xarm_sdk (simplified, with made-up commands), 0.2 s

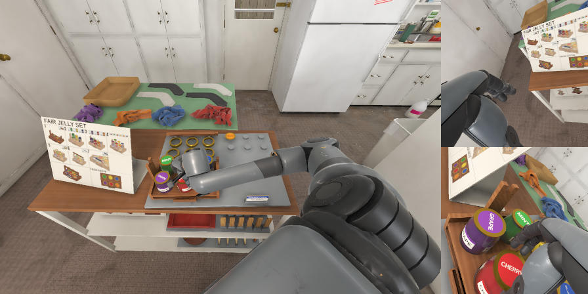R 519 -140 120, 3 0 -100, 100 6 3, 73, tips 16 2 124, 28 92 125, 6 91 124, -13 40 66. L 416 421 444, 0 0 -100, -100 0 0, 96, tips 17 13 122, 29 -106 123, 6 -107 125, -18 -107 121. Base. Head -35 46. Camera 116 -46 693, 57 -40 -72, -57 -82 0
right.set_servo_cartesian([519.3, -139.9, 119.7, 178.5, 0.1, 93.2])
right.set_gripper_position(645)
right.move_thumb(16.3, 2.0, 123.8)
right.move_index(27.7, 91.5, 124.7)
right.move_middle(5.6, 91.2, 124.3)
right.move_ring(-13.1, 40.0, 66.0)
left.set_servo_cartesian([416.2, 420.8, 444.5, 180.0, 0.0, -90.0])
left.set_gripper_position(850)
left.move_thumb(16.8, 12.6, 122.0)
left.move_index(29.1, -106.0, 123.5)
left.move_middle(5.6, -106.9, 124.6)
left.move_ring(-18.0, -107.0, 121.0)
base.move(0.0, 0.0, 0.0)
head.move(-34.7, 46.1)

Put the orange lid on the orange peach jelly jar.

right.set_servo_cartesian([519.5, -139.8, 131.7, 178.5, 0.1, 93.2])
right.set_gripper_position(643)
right.move_thumb(16.5, 2.7, 123.8)
right.move_index(28.1, 91.7, 124.7)
right.move_middle(5.6, 91.0, 124.3)
right.move_ring(-13.3, 39.9, 66.0)
base.move(0.2, 0.0, 0.0)
head.move(-34.7, 46.0)
